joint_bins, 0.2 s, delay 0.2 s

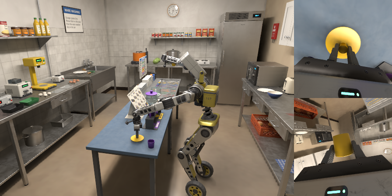R joints 129 24 -136 39 -116 113 87, 504 -506 512, -24 -88 -41, 96 -27 0, 53. L joints 96 73 -122 72 100 -66 -153, 416 538 40, 0 0 -100, 50 -86 0, 27. Torso joints 368. Base. Camera -380 1786 875, 46 -83 -32, -88 -48 -2

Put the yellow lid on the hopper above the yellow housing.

128 128 128 128 128 128 128 99 144 127 141 130 123 100 131 0 128 128 128 128
